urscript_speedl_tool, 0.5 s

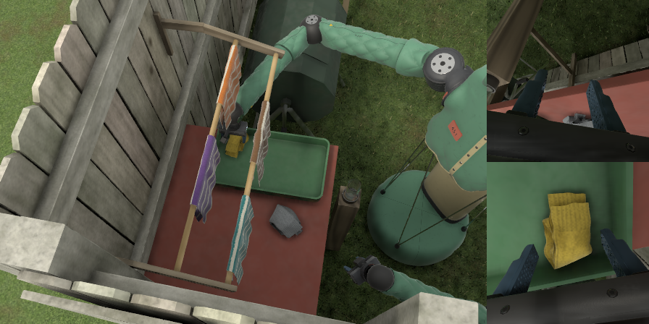R -180 1730 890, -6 100 -2, -98 -6 18, 77. L 274 1765 353, -28 88 39, -82 0 -57, 49. Base. Camera 1820, -7 91 41, 100 8 0

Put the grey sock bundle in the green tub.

speedl(in_tool([0.008, -0.016, -0.010, -0.04, 0.03, -0.02]), a=5) # right
rq_move(77) # right
speedl(in_tool([0.000, 0.000, 0.000, 0.00, 0.00, 0.00]), a=5) # left
rq_move(142) # left
set_base([0.000, 0.000, 0.000])
